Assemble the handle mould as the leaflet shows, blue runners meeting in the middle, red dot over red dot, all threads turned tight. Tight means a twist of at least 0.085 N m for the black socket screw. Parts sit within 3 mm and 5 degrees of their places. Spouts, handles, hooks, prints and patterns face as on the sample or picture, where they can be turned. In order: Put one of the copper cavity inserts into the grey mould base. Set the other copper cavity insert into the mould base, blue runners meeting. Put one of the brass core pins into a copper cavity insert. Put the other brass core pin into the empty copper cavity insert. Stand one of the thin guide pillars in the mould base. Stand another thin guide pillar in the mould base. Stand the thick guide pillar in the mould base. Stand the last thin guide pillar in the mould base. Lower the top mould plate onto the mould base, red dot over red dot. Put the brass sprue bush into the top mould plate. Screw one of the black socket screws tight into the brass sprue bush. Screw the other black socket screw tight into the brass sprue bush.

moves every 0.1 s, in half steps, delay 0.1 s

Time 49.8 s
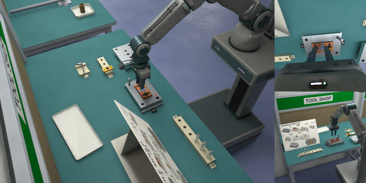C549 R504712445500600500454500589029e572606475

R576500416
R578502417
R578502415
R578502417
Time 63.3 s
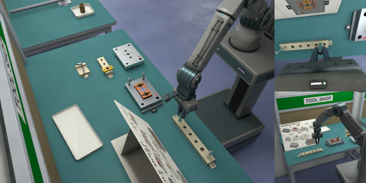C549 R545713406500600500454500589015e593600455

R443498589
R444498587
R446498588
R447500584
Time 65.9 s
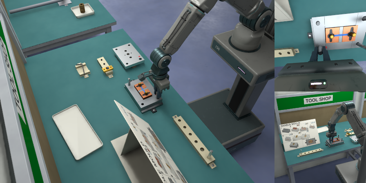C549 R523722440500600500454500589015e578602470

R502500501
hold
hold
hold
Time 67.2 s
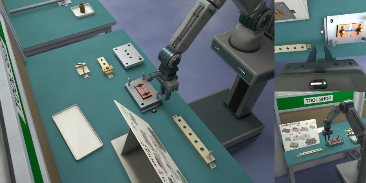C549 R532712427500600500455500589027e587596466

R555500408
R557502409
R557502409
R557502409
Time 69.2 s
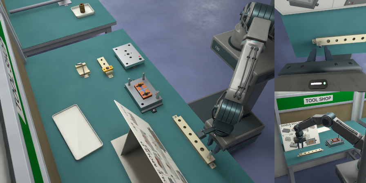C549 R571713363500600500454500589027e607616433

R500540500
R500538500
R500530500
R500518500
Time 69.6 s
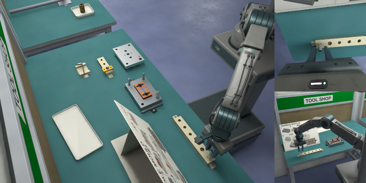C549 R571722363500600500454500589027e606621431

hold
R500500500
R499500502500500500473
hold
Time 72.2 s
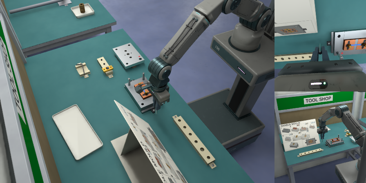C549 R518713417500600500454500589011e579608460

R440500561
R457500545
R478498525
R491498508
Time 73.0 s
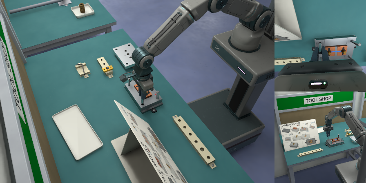C549 R505713431500600500454500589011e572612467

R502520499
R501524498
R500526500
R500528500
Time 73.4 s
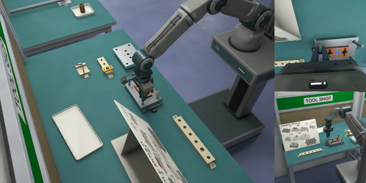C549 R505717430500600500454500589011e571613467

R500532500
R500534500
R500534500
R500530500
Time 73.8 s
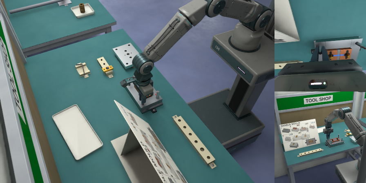C549 R505722430500600500454500589011e570616466

R500528500
hold
hold
R500514500
R500504500498500499515
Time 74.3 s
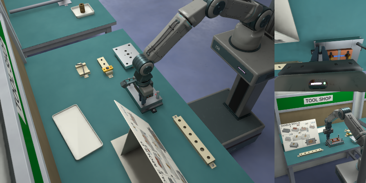C549 R505722430500600500454500589011e570617466

R500500500
R500498500500500500500
hold
hold
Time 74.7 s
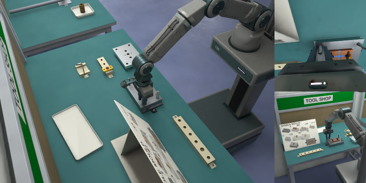C549 R505722430500600500454500589026e570616466

hold
hold
R500476500
R499452504499502502504
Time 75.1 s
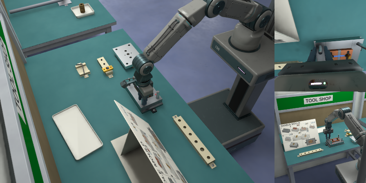C549 R505722430500600500454500589026e570616466

R495436522493510508500
R488440545488520517500
R480460573481534528500
R476482593477542535500
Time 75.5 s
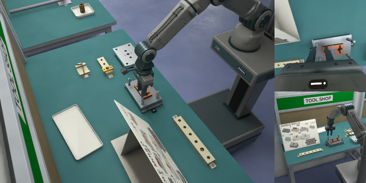C549 R503710436491599495463502593030e574606471

R474494607476546539500
R472496611478544539500
R473500611478540537500
R475504609479536535500
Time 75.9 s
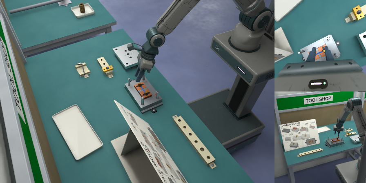C549 R498709458461591486492512599030e579593483

R478506613481534534500
R480508613484534533500
R485508612486532531500
R486510613489530530500
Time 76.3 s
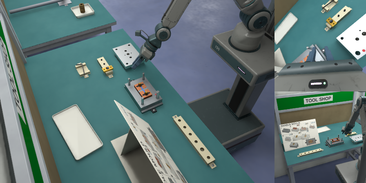C549 R494710482438577488513525596030e577591501

R490508614489528530500
R494508615486526531500
R499508615484524531500
R500510615482524532500
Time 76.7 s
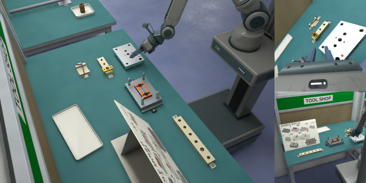C549 R493712505421561495524538589030e573595519

R505510612477522535500
R511512608466518536500
R519514596451508537500
R528520580439500536500
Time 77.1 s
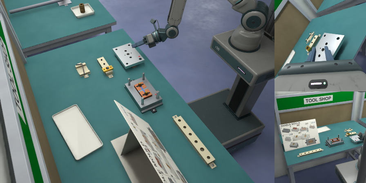C549 R494714528408540497524561576030e570605539

R537522549431488529500
R543524524427478520500
R549522504428470511500
R551522499431468506500e541578579
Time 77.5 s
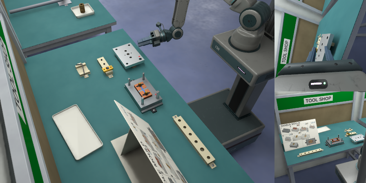C549 R502719537404516475506593537030e576624569

R544518494443470503500e528564552
R533512493458476502500
R519506493477486499500
hold
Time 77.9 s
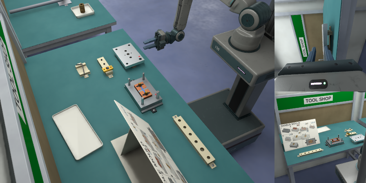C549 R510722536411500455500600501030e582637581

hold
hold
R486512492
R474524482
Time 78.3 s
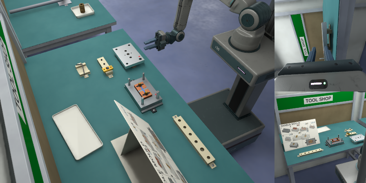C549 R511722535411500454500600500030e582638581

R467530477
R467526477
R461514476
R456504474
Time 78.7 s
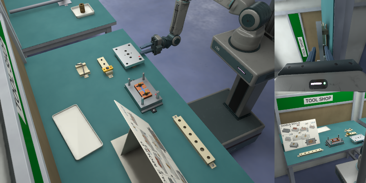C549 R504728531411500454500600500030e578644579

R453500475
R457500476
R471500485
hold
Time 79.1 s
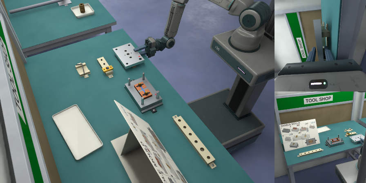C549 R495728526411500454500600500030e573647575

hold
R502498501500500500470
hold
hold
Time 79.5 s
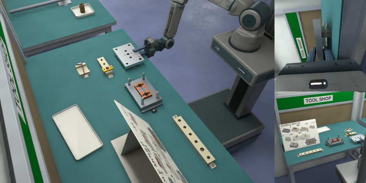C549 R494728526411500454500600500017e573647574

hold
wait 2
R500480500
R501458496
R503426482
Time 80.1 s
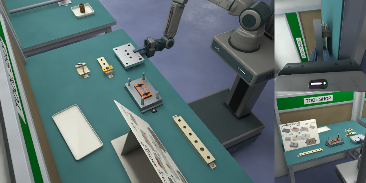C549 R494728526411502454502600501018e573646574

R511410464498500508500
R516416440
R523438419
R525464403
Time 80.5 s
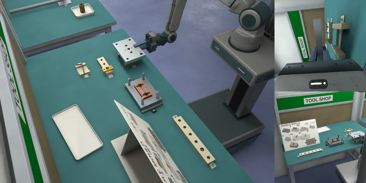C549 R496713520411502455502600501018e575632572

R526482399
R528492400
R529494398496498505500
R529496398
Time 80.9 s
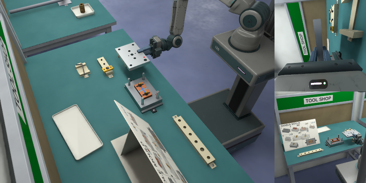C549 R501709499411502455502600501018e570630564

R529496398496498505500
R529496398496498505500
R529496398
R528494400496498505500
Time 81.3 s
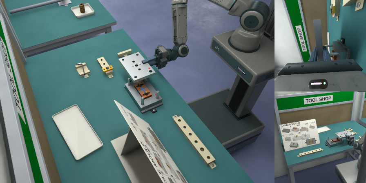C549 R507710478411501454501600500018e561636555

R527494404
R524494422
R517494445
R509494471
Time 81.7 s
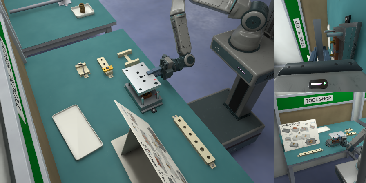C549 R512710459411501454501600500018e554643543

hold
hold
hold
hold
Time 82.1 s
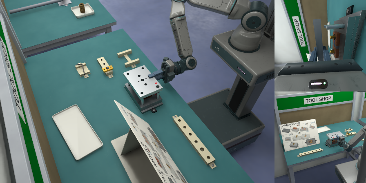C549 R513710455411501453501600500018e553644540

hold
R502492501
hold
R502492501498502506500
hold
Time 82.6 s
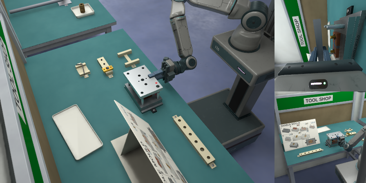C549 R513710455411501454501600500018e553644540

hold
hold
R502498499
R505502497
R505506497497498503500
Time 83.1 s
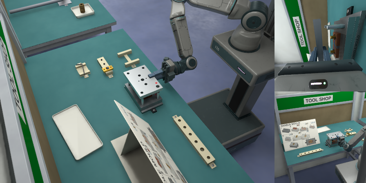C549 R514710455411500454500600500018e553644540

R505504497
R504504499
R502506499
R500506500
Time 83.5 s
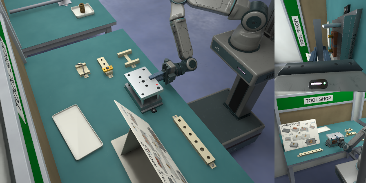C549 R514712455411501453501600500018e553646539

R500506500
R502506501
R502506501
R502506501
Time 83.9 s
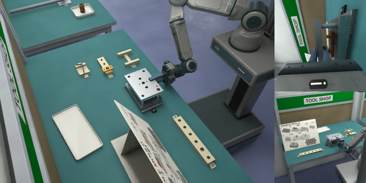C549 R514715455411501454501600500018e552649539

R502506501
R502506501
R500506500
R500506500
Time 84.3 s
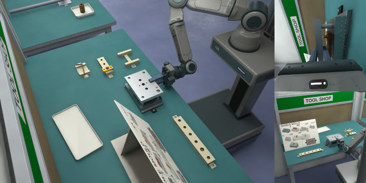C549 R514717455411501454501600500018e552651538

R500506500
R502504501
R501504502
R499506502
